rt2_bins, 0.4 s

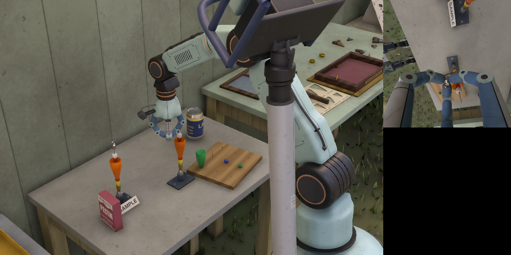R 521 55 226, 0 0 -100, 81 -58 0, 9, tips 0 -13 132, 11 6 132, -10 5 132. Base. Camera -591 917 1119, 65 -56 -52, -66 -75 -2

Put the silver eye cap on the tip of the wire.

0 136 110 140 128 128 68 255 128 128 128 128 128 128 128 128 128 128 128 128
